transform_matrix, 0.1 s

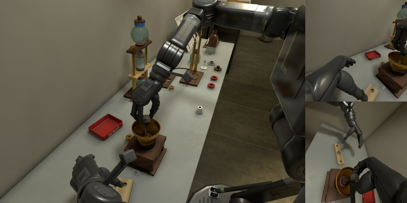R 456 50 210, 0 -1 -100, 61 79 -1, 20, tips 16 29 124, 24 63 125, 6 64 125, -10 40 59, -21 40 53. L 519 253 163, -5 -56 -83, -92 34 -17, 96, tips 15 12 123, 21 -106 124, 4 -106 125, -13 -107 122, -28 -104 102. Base. Camera 311 547 650, 20 -79 -58, -97 -26 2
right matrix: -0.794 0.608 -0.003 0.456 0.608 0.794 -0.013 0.050 -0.005 -0.012 -1.000 0.210; gripper: 0.020; thumb: 0.016 0.029 0.124; index: 0.024 0.063 0.125; middle: 0.006 0.064 0.125; ring: -0.010 0.040 0.059; little: -0.021 0.040 0.053
left matrix: -0.381 -0.923 -0.053 0.519 -0.753 0.343 -0.562 0.253 0.536 -0.174 -0.826 0.163; gripper: 0.096; thumb: 0.015 0.012 0.123; index: 0.021 -0.106 0.124; middle: 0.004 -0.106 0.125; ring: -0.013 -0.107 0.122; little: -0.028 -0.104 0.102
base: 0.000 0.000 0.000

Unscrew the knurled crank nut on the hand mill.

right matrix: -0.931 0.365 0.000 0.458 0.365 0.931 -0.005 0.049 -0.002 -0.005 -1.000 0.211; gripper: 0.005; thumb: 0.016 0.045 0.119; index: 0.022 0.053 0.122; middle: 0.006 0.055 0.122; ring: -0.010 0.041 0.057
left matrix: -0.381 -0.923 -0.052 0.518 -0.754 0.343 -0.561 0.253 0.535 -0.174 -0.826 0.162
